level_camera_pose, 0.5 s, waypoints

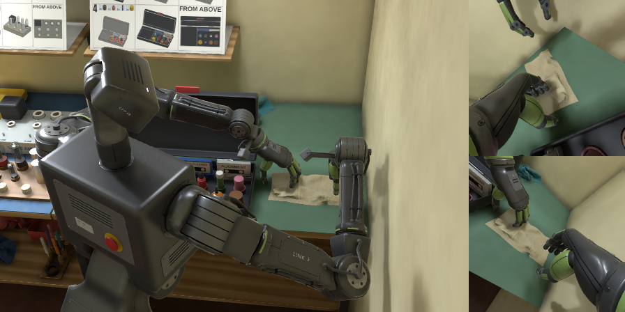R 229 1026 1131, 0 100 1, 6 -1 100, 44, tips 15 18 125, 21 76 126, 4 76 126, -13 77 122, -27 79 110. L 87 1114 1238, 2 100 -1, -99 2 14, 60, tips 15 -9 124, 21 -84 125, 4 -85 125, -13 -85 122, -27 -87 109. Base. Camera 1953, -2 63 77, 100 4 0
R557756533500600501506499600044t500500500i500500500m500500500r500500500l500500500 L522779560502600499401502514060t500500500i500500500m500500500r500500500l500500500 B500500500

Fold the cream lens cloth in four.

R557754524500600501504499600047t500498500i500501500m500502500r500501500l500501500 L522780559501600499401501514061i500499500l500499500
